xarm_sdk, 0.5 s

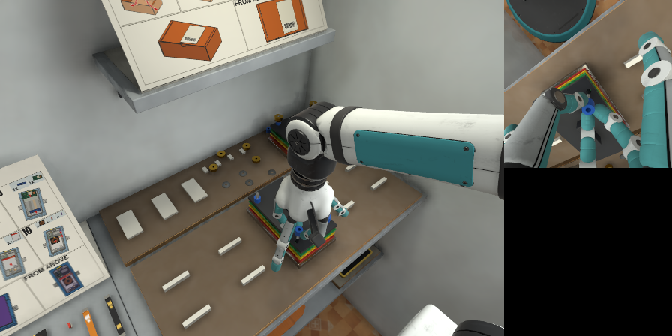R 408 25 125, 0 0 -100, 100 3 0, 11, tips 0 -14 146, 91 -29 145, 8 11 146, -8 11 147, -100 -32 140. Base. Camera 186 309 648, 57 -42 -70, -60 -80 -1
arm.set_servo_cartesian([407.9, 25.5, 125.5, -179.8, 0.1, 91.7])
arm.set_gripper_position(62)
arm.move_thumb(0.0, -13.6, 146.3)
arm.move_index(90.7, -29.0, 144.9)
arm.move_middle(8.5, 11.5, 146.3)
arm.move_ring(-8.1, 10.6, 146.6)
arm.move_little(-100.2, -32.5, 139.8)
base.move(0.0, 0.0, 0.0)

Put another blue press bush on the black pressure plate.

arm.set_servo_cartesian([407.3, 25.2, 101.8, -179.7, 0.1, 91.7])
arm.set_gripper_position(0)
arm.move_thumb(0.0, -7.3, 143.1)
arm.move_index(90.7, -30.0, 143.9)
arm.move_middle(6.3, 6.4, 143.5)
arm.move_ring(-5.1, 7.6, 144.6)
arm.move_little(-100.1, -32.3, 140.2)
base.move(-0.1, -0.1, 0.0)
